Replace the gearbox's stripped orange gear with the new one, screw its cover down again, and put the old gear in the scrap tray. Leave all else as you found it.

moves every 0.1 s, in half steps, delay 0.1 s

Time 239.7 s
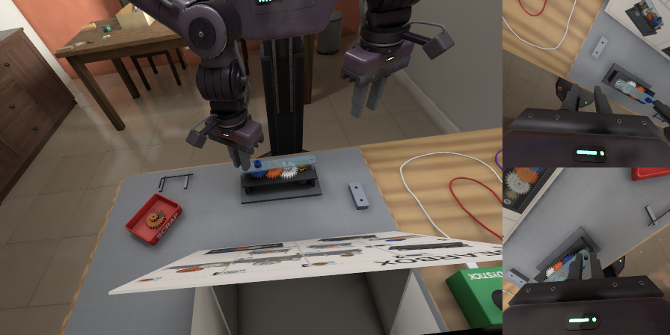C548 R484604345500600500417500555014e428497379 L550580354499600500411499455030e607474390

hold
R502498502500500500486
hold
R500498502
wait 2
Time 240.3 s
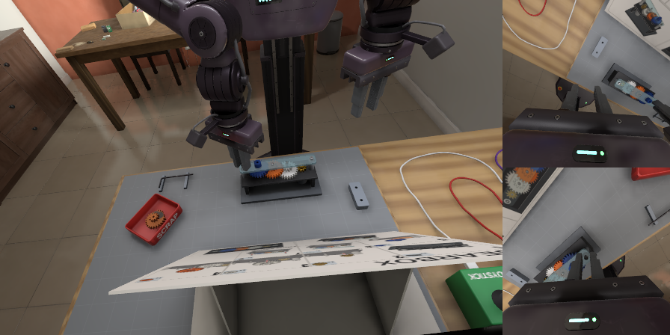C548 R484603345500600500417500555008e428497379 L550580354499600500411499455030e607474390

hold
R500498502500524500500
R500498502500568500500
R500498502500598500500
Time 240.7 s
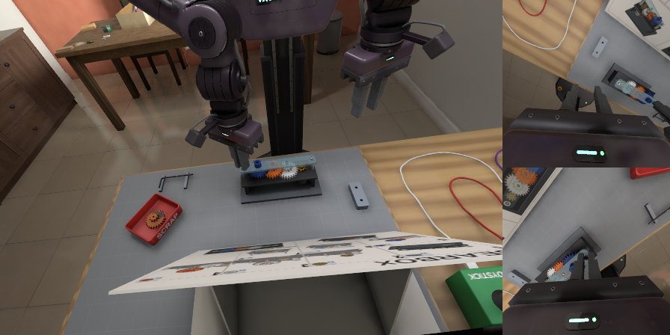C548 R484603345500600500426500567007e427499379 L550580354499600500411499455030e607474390

R500498502500606500500
R500498502500608500500
R500498502500608500500e495520497
R500498502500608500500
